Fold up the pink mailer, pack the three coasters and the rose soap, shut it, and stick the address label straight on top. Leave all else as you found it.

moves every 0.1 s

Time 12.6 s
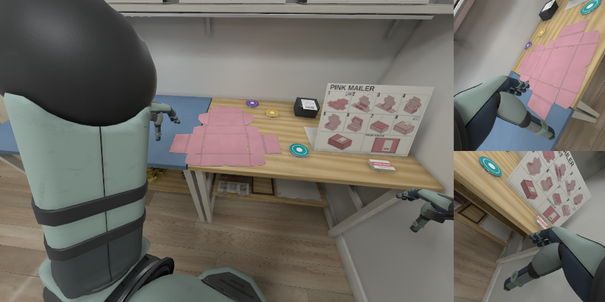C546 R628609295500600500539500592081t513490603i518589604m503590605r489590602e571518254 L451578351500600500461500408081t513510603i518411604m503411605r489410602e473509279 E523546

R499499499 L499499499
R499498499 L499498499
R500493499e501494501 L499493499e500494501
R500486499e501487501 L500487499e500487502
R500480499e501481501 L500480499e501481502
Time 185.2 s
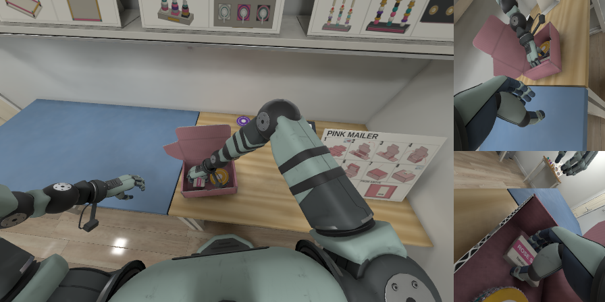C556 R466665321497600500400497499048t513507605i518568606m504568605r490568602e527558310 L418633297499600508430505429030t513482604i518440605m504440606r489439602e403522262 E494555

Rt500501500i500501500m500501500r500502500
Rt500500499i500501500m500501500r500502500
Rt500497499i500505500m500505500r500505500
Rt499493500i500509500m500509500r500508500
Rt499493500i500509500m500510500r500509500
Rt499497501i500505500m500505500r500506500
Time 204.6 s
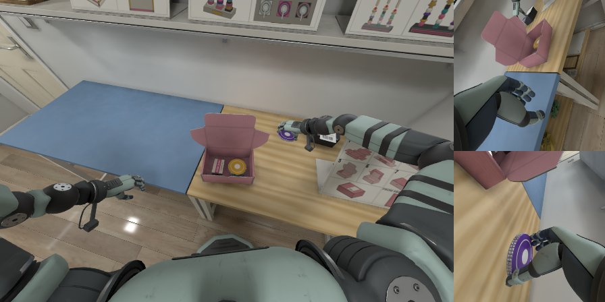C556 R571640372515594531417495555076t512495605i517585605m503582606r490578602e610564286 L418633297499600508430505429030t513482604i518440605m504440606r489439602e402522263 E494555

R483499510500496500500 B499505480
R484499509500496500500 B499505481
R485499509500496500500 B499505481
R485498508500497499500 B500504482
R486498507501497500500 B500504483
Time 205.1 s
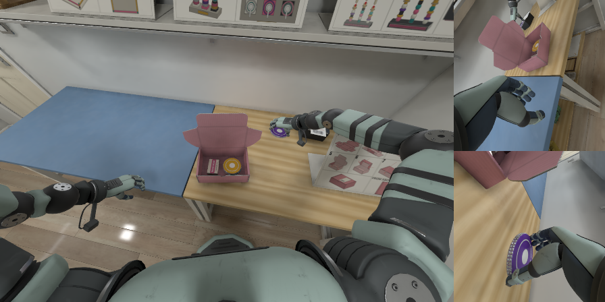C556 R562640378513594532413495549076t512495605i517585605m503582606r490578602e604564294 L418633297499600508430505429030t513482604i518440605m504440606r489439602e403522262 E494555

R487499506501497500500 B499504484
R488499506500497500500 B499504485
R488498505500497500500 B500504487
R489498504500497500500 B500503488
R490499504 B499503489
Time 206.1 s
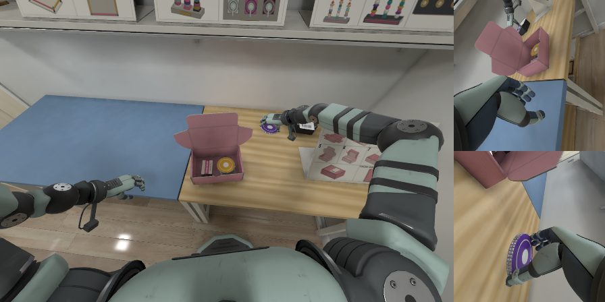C556 R552640383510594533409495542076t512495605i517585605m503582606r490578602e596564300 L418633297499600508430505429030t513482604i518440605m504440606r489439602e402522262 E494555

R496499500 B500501496
R498499500 B500501497
hold
R499498499
hold
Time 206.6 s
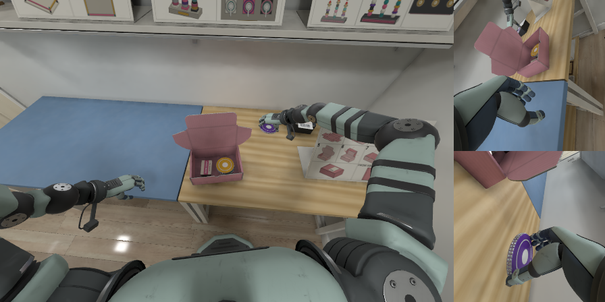C556 R551640383510594533409495541076t512495605i517585605m503582606r490578602e595564301 L418633297499600508430505429030t513482604i518440605m504440606r489439602e403522262 E494555

Rt502543498i498470501
hold
hold
R498498483
R496498467500499500500
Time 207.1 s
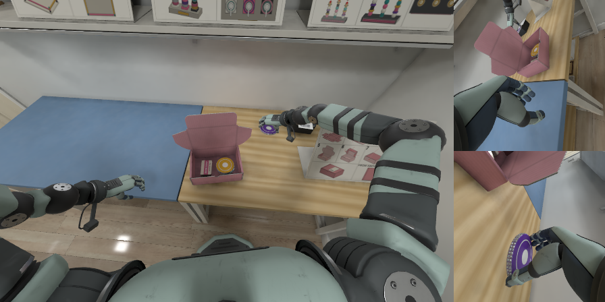C556 R550640379510594533409495541076t512494605i517585605m503581606r490578602e596563300 L418633297499600508430505429030t513482604i518440605m504440606r489439602e403522261 E494555

R496498454500498500500
R495497449
R494498446500498500500
R493498447e524505473
R489498448499498501500t501543499i498472502e520506475
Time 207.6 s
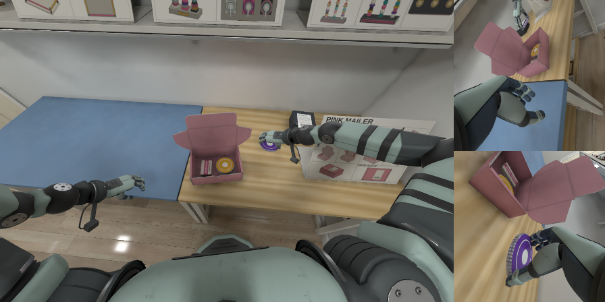C556 R548639356509594534408495538076t512494605i517584605m503581606r490578602e610562287 L418633297499600508430505429030t513482604i518440605m504440606r489439602e402522262 E494555

R483499451499498500500
R471500460500498500500
R459500471500498500500
R451502484499497500500i498470501m503482498
R447503494e464495540
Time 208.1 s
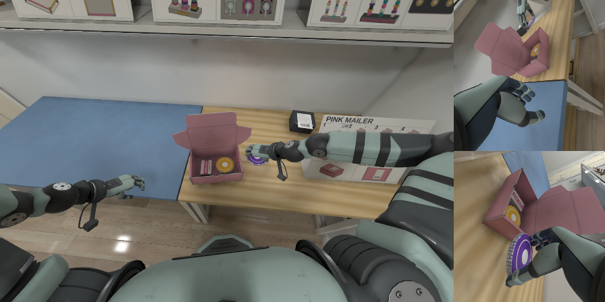C556 R531639338507594534406495535076t512494605i517585606m503581606r490578602e607560289 L418633297499600508430505429030t513482604i518440605m504440606r489439602e402522263 E494555

R446503499500498500500
R447503498
R449503498501498500500t502544498m501483498
R451502498501498501500
R459502498500498501500
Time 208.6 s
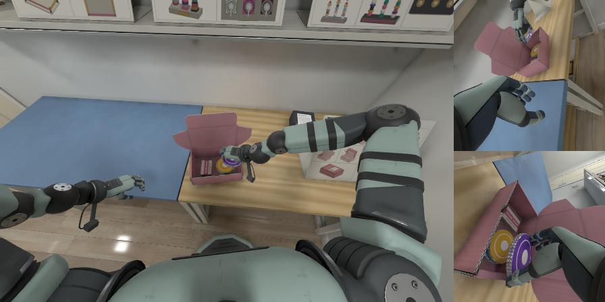C556 R504642337506594534405495532076t512494604i517584606m504581606r490578602e585559307 L418633297499600508430505429030t513482604i518440605m504440606r489439602e403522262 E494555

R469501499
R484500499t503543499i498472502
hold
hold
hold
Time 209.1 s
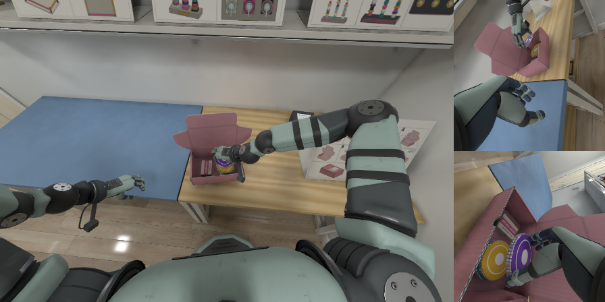C556 R496642337506594534405495531076t512494604i517584606m504581606r490578602e576559310 L418633297499600508430505429030t513482604i518440605m504440606r489439602e403522262 E494555

hold
hold
hold
R502500500
hold
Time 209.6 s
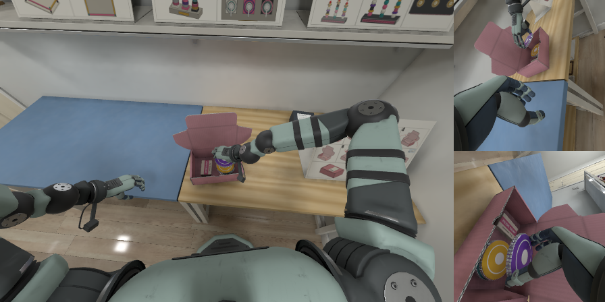C556 R496642337506594534405495531076t512494604i517584606m504581606r490578602e577559310 L418633297499600508430505429030t513482604i518440605m504440606r489439602e403522262 E494555

hold
hold
R502514503501499500500e499516503
R502530507e497525505
R502538506500499500500e496530505
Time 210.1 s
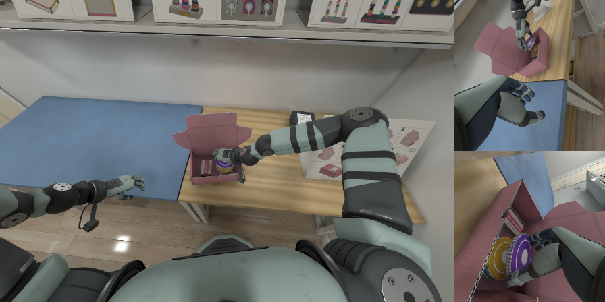C556 R496650340505594534405495530076t512494604i517584606m504581606r490578602e576564311 L418633297499600508430505429030t513482604i518440605m504440606r489439602e403522262 E494555

R501534503
R501526499
R501516498
R501507498
hold
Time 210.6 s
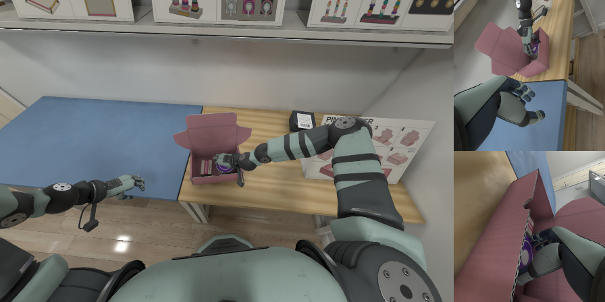C556 R496659340504594535405493530076t512494604i517584606m503581605r490578602e575572312 L418633297499600509430505429030t513482604i518440605m504440606r489439602e403522262 E494555

hold
R501500500500500500500
hold
hold
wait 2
R501499499500500500500
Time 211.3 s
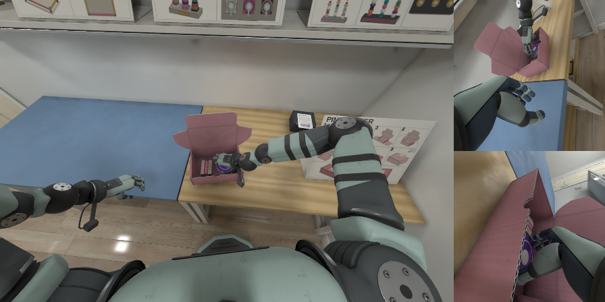C556 R496659340504593536405493530076t512494604i517584606m503581605r490578602e575572312 L418633297499600508430505429030t513482604i518440605m504440606r489439602e403522262 E494555

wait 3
Rt501533501i498479502m502487500
Rt500511502i499493501m501496500
Rt500499500i500501500m500501500
Rr500501500
Rt500499500m500501500r500502500
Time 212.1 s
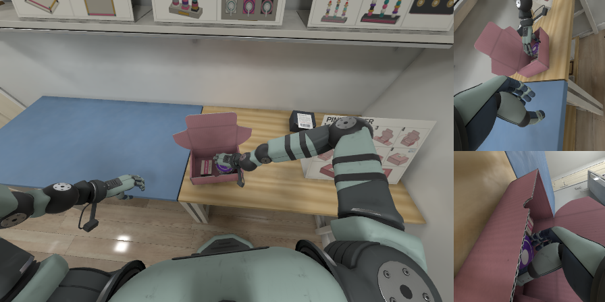C556 R496659340504593535405493530079t512492604i517586605m503582605r490578602e575572312 L418633297499600508430505429030t513482604i518440605m504440606r489439602e403522262 E494555

Ri500499500m500502500
Rt500498499i500502499m500504500r500504500
Rt500494497i500508496m500511499r500508500
Rt500490495i500514492m500512497r500512498
Rt500493496i501516491r500513497
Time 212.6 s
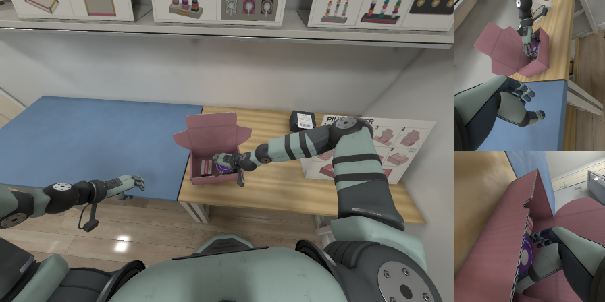C556 R496659340504593535405493530081t512484601i517594602m503593604r489589601e575572312 L418633297499600508430505429030t513482604i518440605m504440606r489439602e403522262 E494555

Rt500497499i501506496
Rt500501500i501500500
Ri500496503
Ri500497502
Ri500498501
hold
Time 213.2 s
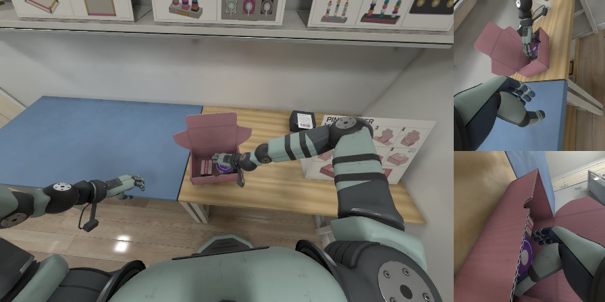C556 R496659340504593535405493530081t512484600i518595601m503595602r489595599e575572312 L418633297499600508430505429030t513482604i518440605m504440606r489439602e403522262 E494555

hold
R500491498498499498500
R500481496497499496500
R500469495
R500463493
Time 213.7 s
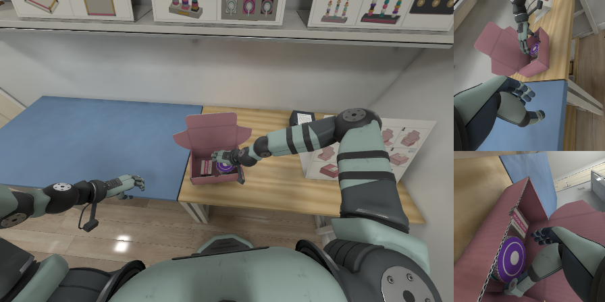C556 R496650339507594533404497529081t512484600i518595601m503595602r489595599e575565312 L418633297499600508430505429030t513482604i518440605m504440606r489439602e403522262 E494555

R501465494
R501473495e503484496
R501485497
hold
R501499499
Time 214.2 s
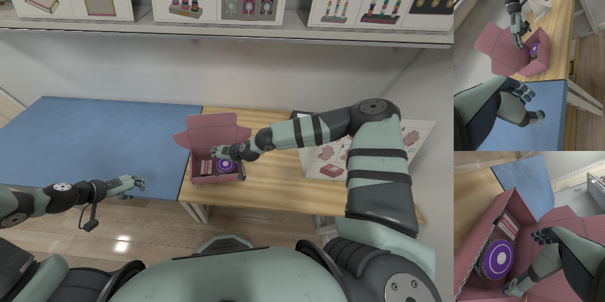C556 R496641337507594533404497529081t512484600i518595601m503595602r489595599e576558310 L418633297499600508430505429030t513482604i518440605m504440606r489439602e403522262 E494555

hold
hold
Lt499506501i500492500m499497500r500499500
Lt499522500i500475497m499483499r500491500
Lt499537493i500464492m499469495r500474498
Lt500541486i500461486m500457487r500463492
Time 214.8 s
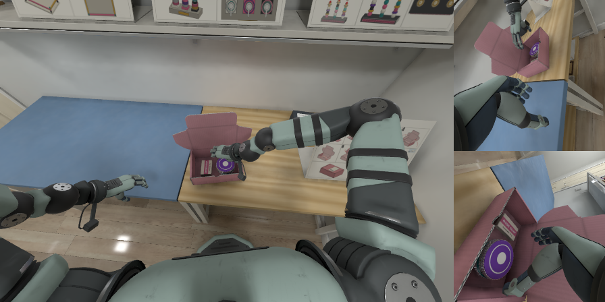C556 R496641337507594533404497529081t512484600i518595601m503595602r489595599e576557310 L418633297499600508430505429053t512494606i518425605m503431605r489434602e403522262 E494555

Lt499530484i500473487m500468488r500462486
Lt501517488i500484490r500473487
Lm500491494r500485491
hold
R501498499500501501500t500497499i500502499m501502498r500503498 L501499501500499499500
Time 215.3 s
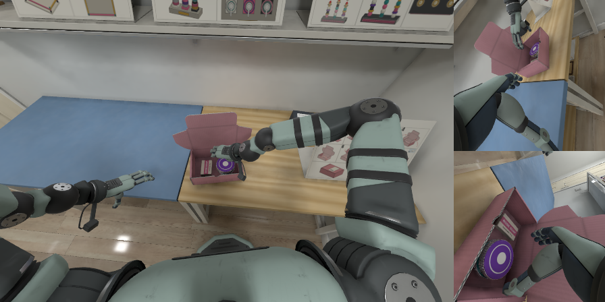C556 R496641337507594533404497529081t512484600i518595601m503595602r489595599e576557310 L418633297499600508430505429081t513531589i518390590m503392592r489390588e403522262 E494555

R500492500500504503500t499494497i500506496m501506496r500506496 L502498509499496494500
R500484501501506505500t502491495i500509494m500509494r500508494 L504497518498493488500
R499479501501508506500t500490492i500511492m500511492r500510492 L505497522498491485500
R499477501500509506500t501490492i500510492m500510492r500511492 L505498522498491484500
R499477500500510507500i500507494m500507494r500508494 L506498521498491484500
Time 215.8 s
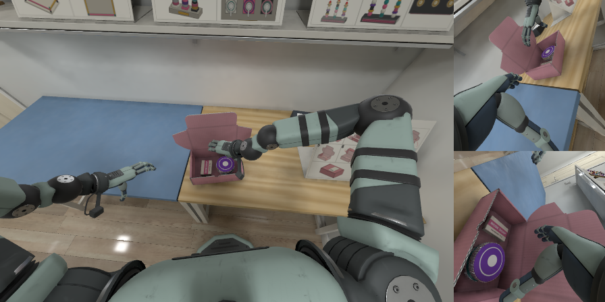C556 R495633338503594533409489539081t513472592i518606593m503607594r489607591e578554308 L420632306518598506441516421081t513531589i518390589m503390591r489389587e398527262 E494555

R499477500500510507500t500497496 L507497520498491484500
R500477501500510507500 L509497519498490485500
R500476501501509507500 L510498518498490485500
R500477501501509507500e503492496 L510498517499491485500
R500477500500510507500e500492497 L510498517499491485500
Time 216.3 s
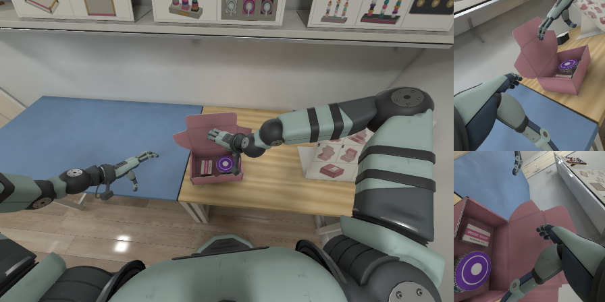C556 R495621339496594534419478554081t513469589i518610589m503611591r489611588e580549306 L425631316544589508462527412081t513531589i518390589m503390591r489389587e390536262 E494555

R499477500500510507500 L510498517498491484500
R499477501501509507500 L510498517498491484500
R499477501501509507500 L510498517498490485500
R500478500500510506500 L510498518498490485500
R500478500500510507500 L510498518498491485500
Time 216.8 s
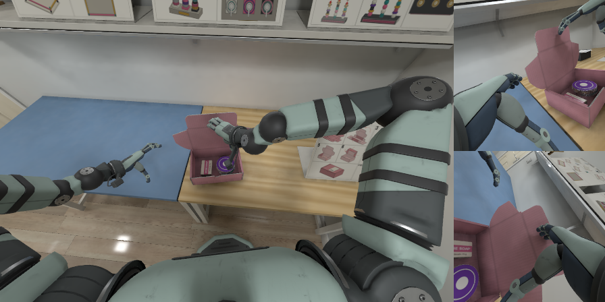C556 R494610340491593535433468568081t513469588i518610589m503611591r489611588e578542304 L431630326566574514486530406081t513531589i518390589m503390591r489389587e385547263 E494555

R499479501500509507500 L509498518499491485500
R499481501501509507500 L509498518499490484500
R499483501501510506500 L509498518498490484500
R498486502501510506500 L509498518498491485500
R497490503501510507500 L510498518498491485500
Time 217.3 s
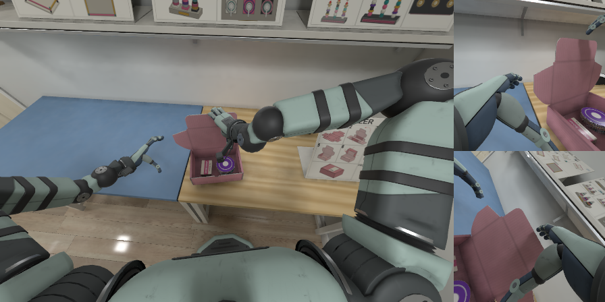C556 R493601341486591538450460577081t513469588i518610589m503611591r489611588e573535302 L436628337581554524510528404081t513531589i518390589m503390590r489389587e383559266 E494555

R496499505502510507500 L510499518498491485500
R495507509503509506500 L511499518498490484500
R495511519503507504500e485514512 L511499518498490484500
R495509527502505503500e494518511 L510498518498491485500
R497505532501503502500e501516508 L511498519498491485500
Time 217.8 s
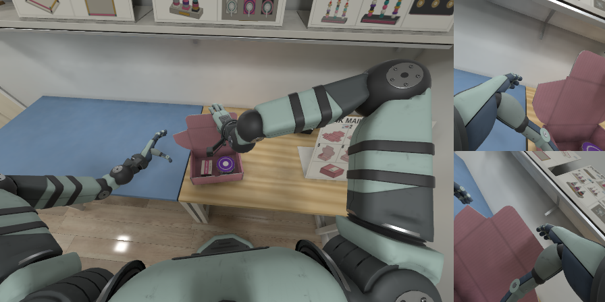C556 R490603348483589543465454581081t513469588i518610589m503611591r489611588e565538306 L440628346588533535530519407081t513531589i518390589m503390590r489389587e385569272 E494555

R498501532e503513506 L511498518498490485500
R498499529e503511505 L511498518498490484500
R498499525 L511498518499491485500
R499499520 L511499518499491485500
R499499515 L510498516498492486500
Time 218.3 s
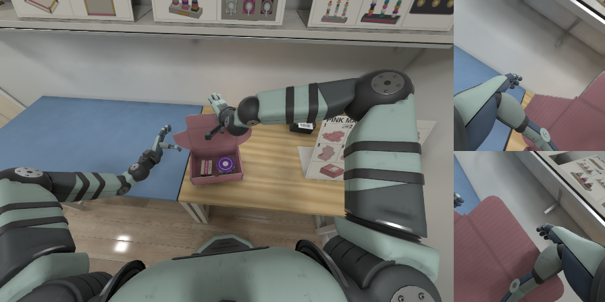C556 R487604364483588543467453582081t513469588i518610589m503611591r489611588e566542308 L446626358586507550550503413081t513531589i518390589m503390590r489389587e390578278 E494555

R500499508 L506498509499495491500
L503498502
L501499499500499500500
L501499498
hold
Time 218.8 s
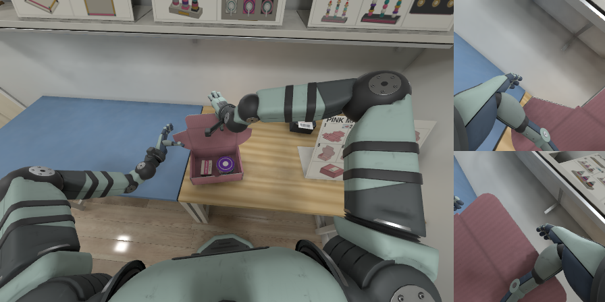C556 R487603366483588544467453582081t513469588i518610589m503611591r489611588e565543308 L447626360584501554554497416081t513531589i518390589m503390590r489389587e392580280 E494555

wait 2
L501499500
R501499498
hold
R501499498
hold
